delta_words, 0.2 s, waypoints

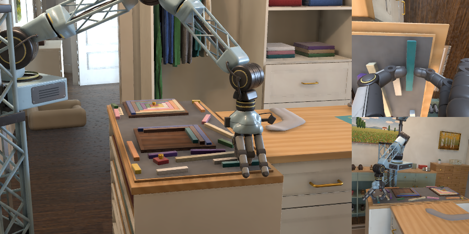R 215 554 1500, -1 100 0, 18 0 -98, 15, tips 0 -20 158, 30 122 160, 0 18 160, -30 122 159. Base. Camera 575, 0 26 97, 100 0 0

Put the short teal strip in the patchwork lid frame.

R right 0 close 2t500500499i500502498m500498500r500502498 B500500500
